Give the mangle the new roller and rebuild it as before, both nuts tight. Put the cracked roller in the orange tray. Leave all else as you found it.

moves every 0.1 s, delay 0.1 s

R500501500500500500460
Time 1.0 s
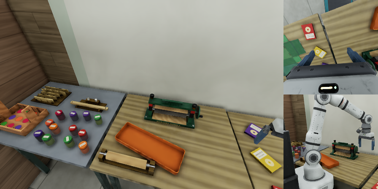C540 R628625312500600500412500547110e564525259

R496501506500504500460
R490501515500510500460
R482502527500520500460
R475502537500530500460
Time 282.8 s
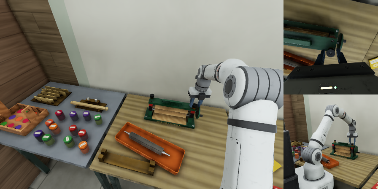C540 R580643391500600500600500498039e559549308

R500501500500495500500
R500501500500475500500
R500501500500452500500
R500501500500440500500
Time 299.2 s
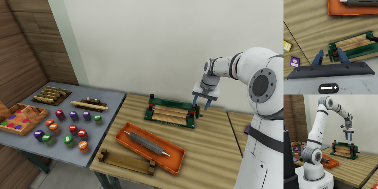C540 R576626371499600499412500547050e555534288

done
